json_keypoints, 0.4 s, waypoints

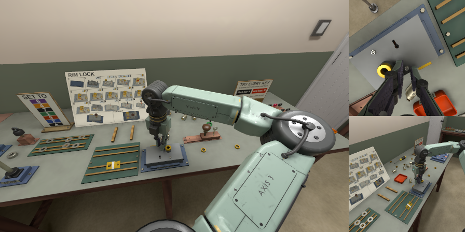R 606 -14 55, 0 0 -100, 52 85 0, 14. Base. Camera 241 -14 490, 78 -13 -61, -16 -99 0
{"arm": {"points": [605.8, -13.8, 174.5, 597.2, -28.2, 54.5, 614.8, 0.6, 54.5]}, "base": [0.0, 0.0, 0.000]}

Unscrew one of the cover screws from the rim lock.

{"arm": {"points": [606.0, -7.8, 175.1, 611.5, -19.7, 55.1, 600.6, 4.7, 55.1]}, "base": [0.0, -0.1, 0.000]}
